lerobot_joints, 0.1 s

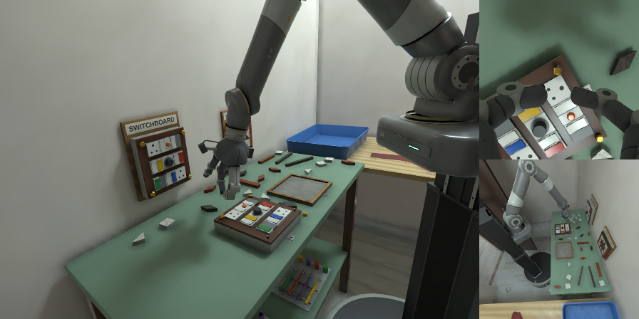R joints -2 37 -15 116 46 22 8, 604 -77 949, 27 5 -96, 33 -94 4, 25, tips 0 -25 158, 30 122 159, 0 23 160, -30 124 158. Torso joints 870. Base. Camera 532 602 1291, 2 -94 -33, -100 0 -8
{"j1.pos": -2.0, "j2.pos": 37.3, "j3.pos": -15.2, "j4.pos": 116.1, "j5.pos": 45.8, "j6.pos": 21.6, "j7.pos": 8.3, "grip.pos": 16, "thumb_x.pos": 0.0, "thumb_y.pos": -25.1, "thumb_z.pos": 157.7, "index_x.pos": 30.3, "index_y.pos": 122.4, "index_z.pos": 159.1, "middle_x.pos": 0.0, "middle_y.pos": 22.9, "middle_z.pos": 160.0, "ring_x.pos": -30.3, "ring_y.pos": 123.9, "ring_z.pos": 157.8, "t1.pos": 870.0, "forward.pos": 0.0, "left.pos": 0.0, "turn_left.pos": 0.0}

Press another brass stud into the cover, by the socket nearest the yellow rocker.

{"j1.pos": 2.6, "j2.pos": 37.0, "j3.pos": -10.2, "j4.pos": 117.9, "j5.pos": 52.6, "j6.pos": 17.1, "j7.pos": 2.2, "grip.pos": 16, "thumb_x.pos": 0.0, "thumb_y.pos": -25.6, "thumb_z.pos": 158.0, "index_x.pos": 30.3, "index_y.pos": 125.4, "index_z.pos": 156.2, "middle_x.pos": 0.0, "middle_y.pos": 22.6, "middle_z.pos": 160.0, "ring_x.pos": -30.3, "ring_y.pos": 125.2, "ring_z.pos": 156.9, "t1.pos": 869.7, "forward.pos": -0.1, "left.pos": 0.0, "turn_left.pos": 0.0}
